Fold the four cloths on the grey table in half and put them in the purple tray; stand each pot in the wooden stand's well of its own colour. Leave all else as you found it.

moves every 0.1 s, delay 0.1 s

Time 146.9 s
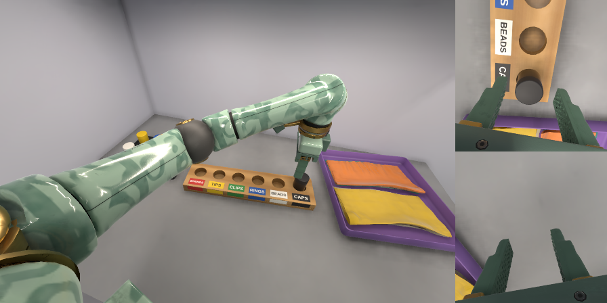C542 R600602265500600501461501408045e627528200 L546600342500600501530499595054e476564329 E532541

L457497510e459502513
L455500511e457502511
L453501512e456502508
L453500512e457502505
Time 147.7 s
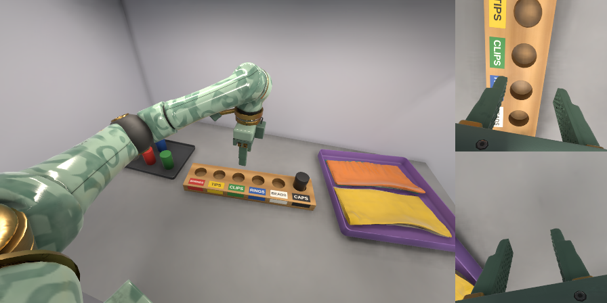C542 R600602265500600501461501408045e627528200 L507599352501600500530499595054e438566333 E532541

L454500512e462502493
L454500512e464502491
L455501511e465500490
L455500511e466498488
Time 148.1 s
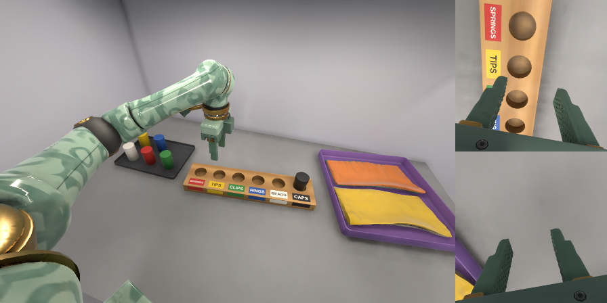C542 R600602265500600501461501408045e627528200 L487599357501600500530500595054e422566330 E532541

L454500511e467497487
L454500512e469497486
L455501512
L455500512
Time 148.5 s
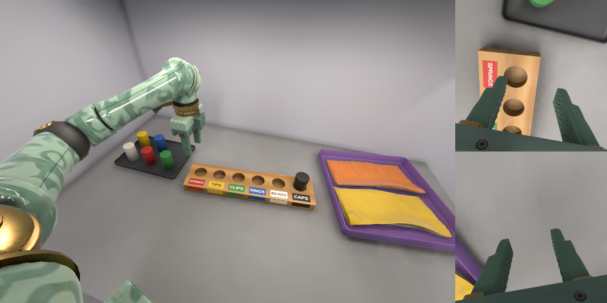C542 R600602265500600501461501408045e627528200 L467599362501600500530500595054e408565323 E532541

L455500511
L455500511
L454500511
L455500511
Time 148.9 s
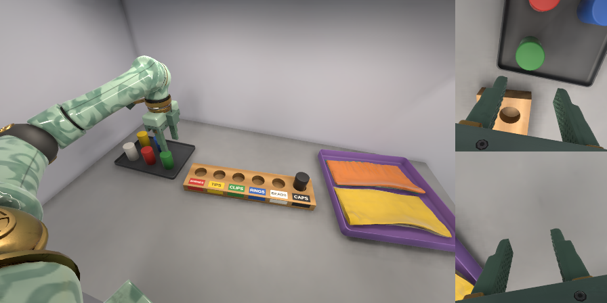C542 R600602265500600501461501408045e627528200 L448599368501600500530500595054e397561316 E532541

L457500511
L459500511
L462500510
L465500509
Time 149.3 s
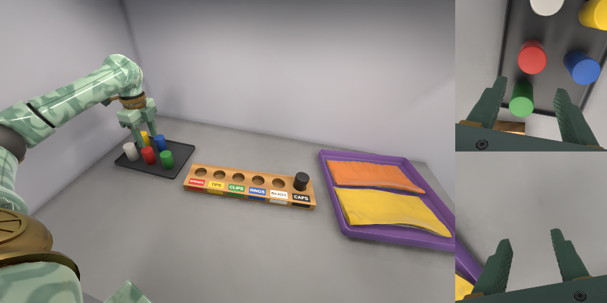C542 R600602265500600501461501408045e627528200 L429600372500600500530500595054e390556311 E532541

L469501507
L473503506
L478504505
L482504505
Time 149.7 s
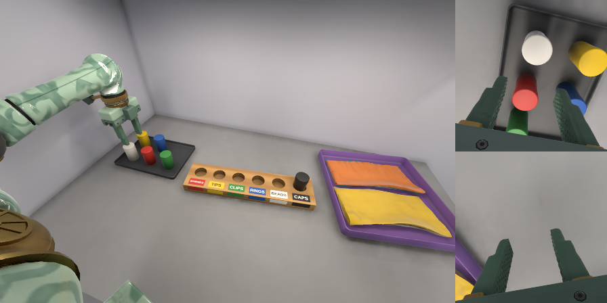C542 R600602265500600501461501408045e627528200 L416601376500600500530500595054e388553309 E532541

L486503504
L489502502
L494501501
hold
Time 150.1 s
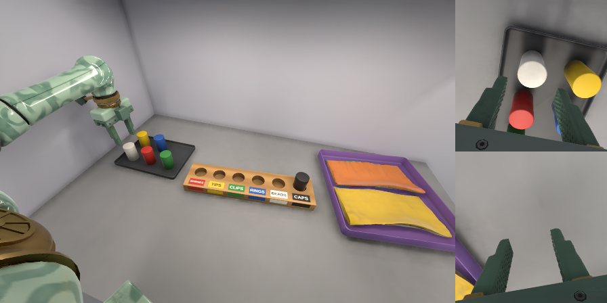C542 R600602265500600501461501408045e627528200 L410602377500600500530500595054e387553309 E532541

hold
hold
L500503499
L500508499
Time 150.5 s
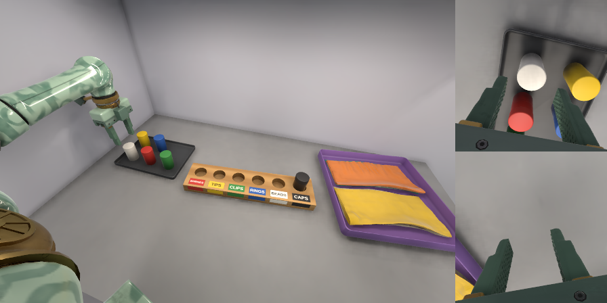C542 R600602265501600501461501408045e627528200 L410603377500600500530500595054e387553309 E532541

L500512500
L500515500e501508500
L500516500
L500516500
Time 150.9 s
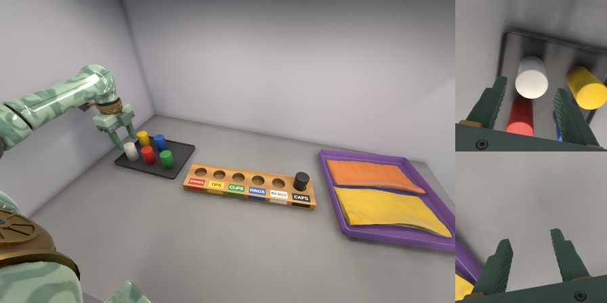C542 R600602265500600500461501408045e627528200 L410609377500600500530500595054e388555308 E532541

L500515500
L500514499
L500512499
L500510499
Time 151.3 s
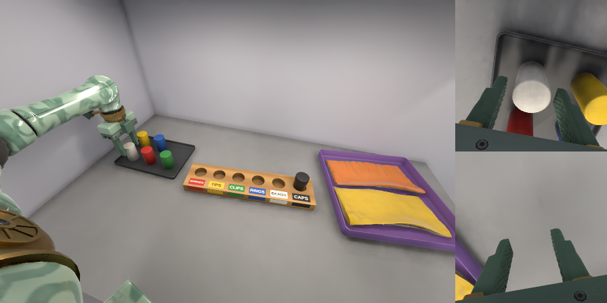C542 R600602265500600501461501408045e627528200 L410616377500600500530500595054e388557308 E532541

L500507500
L500504500
L500502500
hold
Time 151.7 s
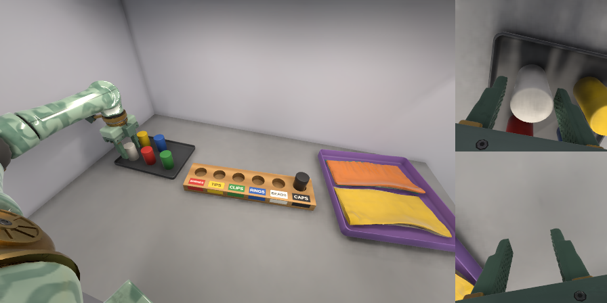C542 R600602265501600501461501408045e627528200 L410618377500600500530500595054e388559308 E532541

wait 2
L499499499500500500497
hold
L500499500500500500497
hold
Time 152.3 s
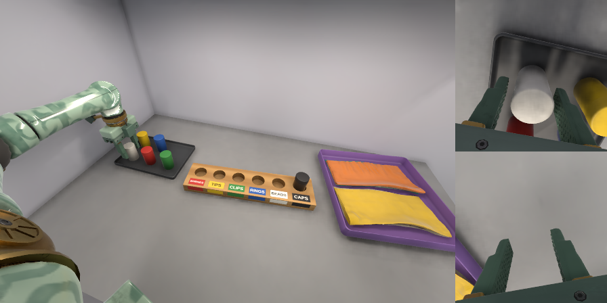C542 R600602265501600501461501408045e627528200 L410618377500600500530500595048e388558308 E532541

L500500500500500500497
hold
L500499499500500500497
hold
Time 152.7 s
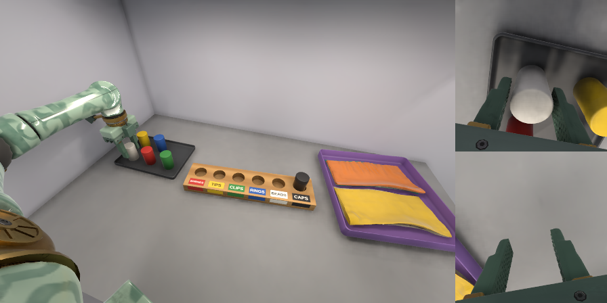C542 R600602265501600500461501408045e627528200 L410618377500600500530500595042e388559308 E532541

L500500500500500500497
L500500500
L500500500500500500497
hold
L500500499500500500497
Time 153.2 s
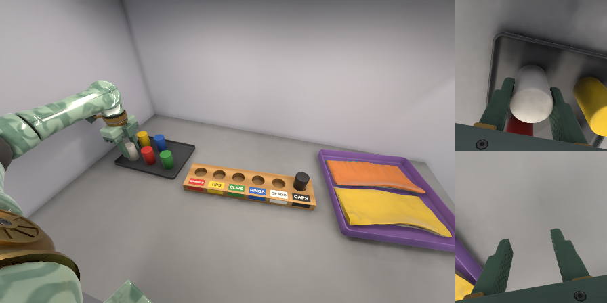C542 R600602265501600501461501408045e627528200 L410618377500600500530500595038e388559309 E532541

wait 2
L500495500
L500489500
L500483500
L500479499
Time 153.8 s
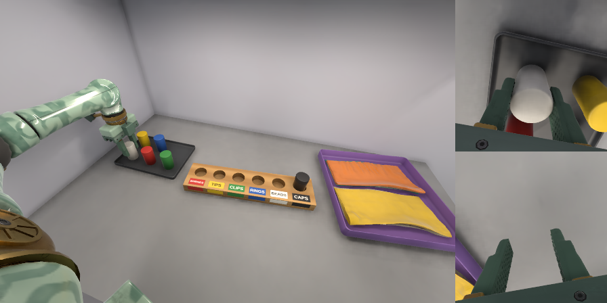C542 R600602265501600500461501408045e627528200 L410615377500600500530500595038e388557308 E532541

L501475499
L504472498
L510471496
L518472494
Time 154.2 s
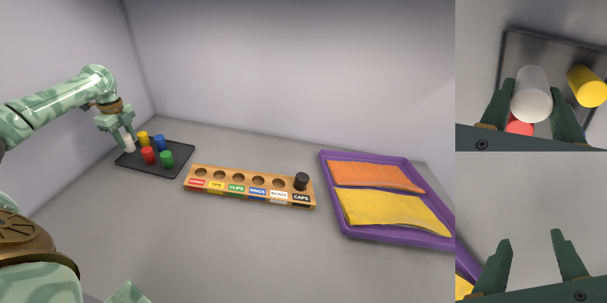C542 R600602265501600500461501408045e627528200 L412604377500600500530500595038e388554309 E532541

L530480492
L540489489
L545496487
L547499487
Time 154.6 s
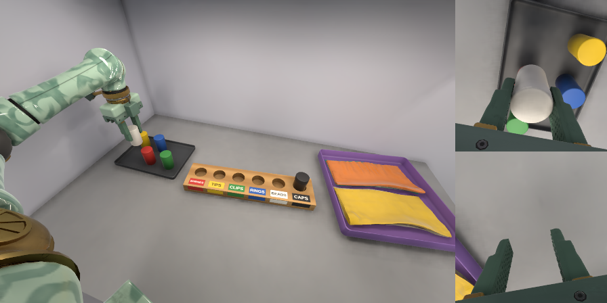C542 R600602265501600500461501408045e627528200 L426597373500600500530500595038e391556312 E532541

L548500487
L547500487
L546501487
L546501486
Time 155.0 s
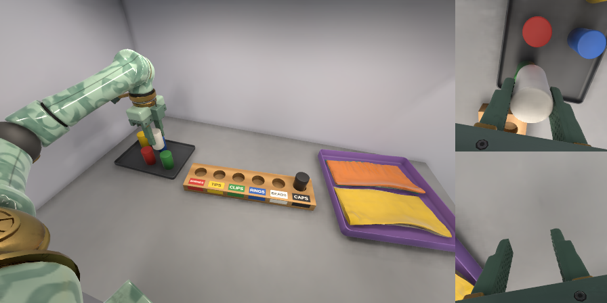C542 R600602265501600500461501408045e627528200 L447597368500600500530500595038e399561318 E532541

L547501486
L547501487
L546502487
L547502486e532509514
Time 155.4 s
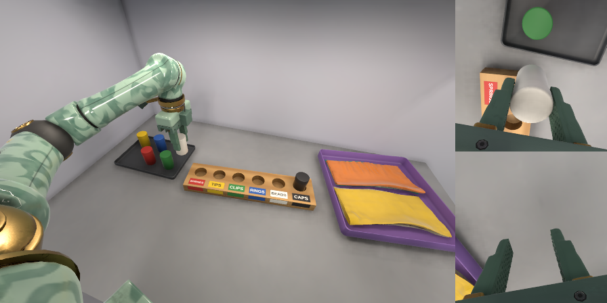C542 R600602265501600500461501408045e627528200 L468598362500600500530500595038e411564325 E532541

L547503486
L547503487
L547503487
L546503487
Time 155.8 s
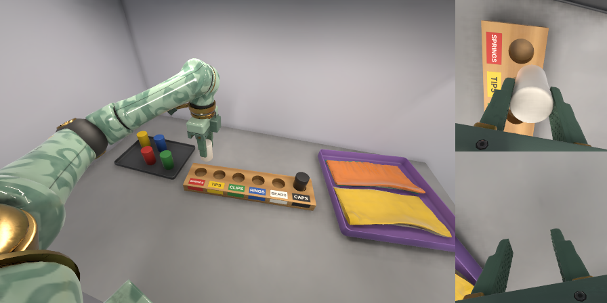C542 R600602265501600500461501408045e627528200 L489599356500600500530500595038e427566331 E532541

L545504487e538506506
L545504487e540507504
L543504488e538505502
L540504488e536504500
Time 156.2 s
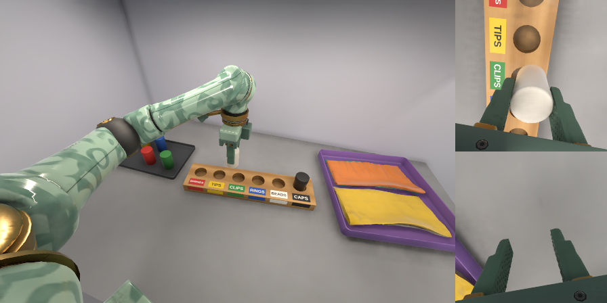C542 R600602265501600500461501408045e627528200 L509601351500600500530500595038e444568333 E532541

L536504489
L533504490
L531504491
L528504492
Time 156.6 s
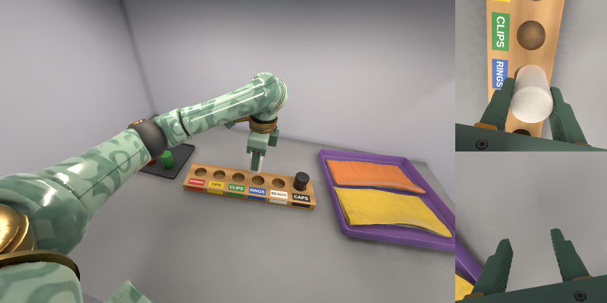C542 R600602265501600500461501408045e627528200 L524603346499600500530501595038e458569332 E532541

L524505493
L521506494
L518507494e518508492
L515506495
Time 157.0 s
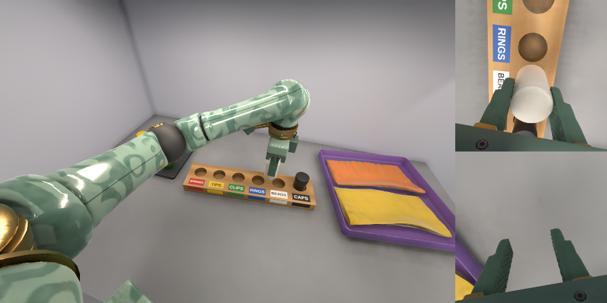C542 R600602265501600500461501408045e627528200 L535606344500600500530500595038e468571329 E532541

L512505496
L509504497
hold
hold
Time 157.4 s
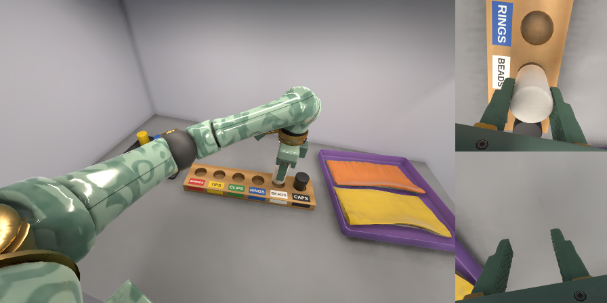C542 R600602265501600500461501408045e627528200 L540609342500600500530500595038e472572328 E532541

hold
hold
L500501500
L500503501
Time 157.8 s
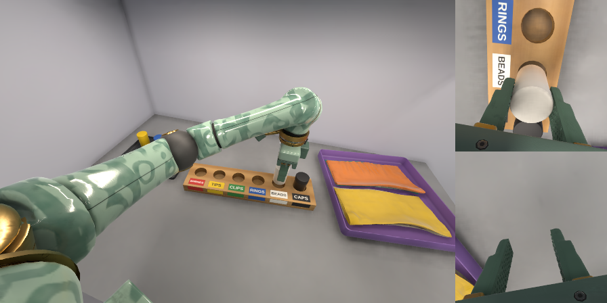C542 R600602265500600501461501408045e627528200 L540609342500600500530500595038e472572328 E532541

L500503500
L500503499
L500503499
L500503500
